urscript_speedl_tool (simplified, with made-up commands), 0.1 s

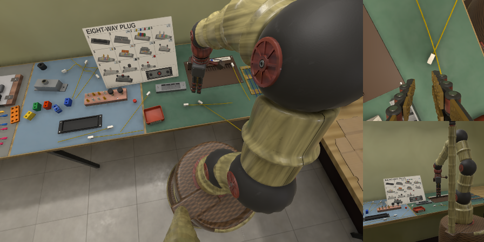R 76 623 472, 2 100 2, -22 2 -98, 28. Base. Camera 736, 0 91 42, 100 0 0

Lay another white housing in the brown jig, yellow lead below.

speedl(in_tool([-0.089, 0.107, 0.080, 0.00, -0.01, -0.64]), a=5)
rq_move(200)
set_base([0.000, 0.000, 0.00])
